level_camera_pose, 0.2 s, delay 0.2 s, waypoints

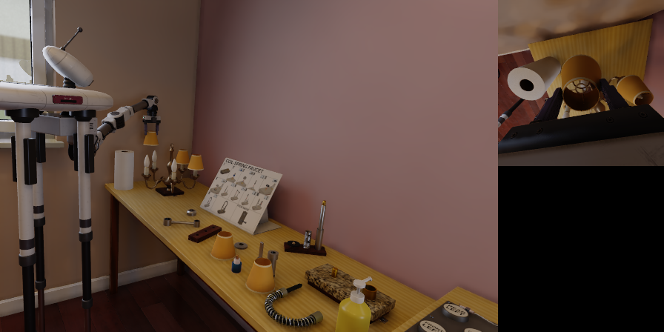R -653 268 2261, 0 100 1, 76 -1 65, 69. Base. Camera 637, 2 19 98, 100 -9 0
R337567815500600501576499565069 B500500500

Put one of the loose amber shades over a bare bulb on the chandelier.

R345571806500600501576499565067
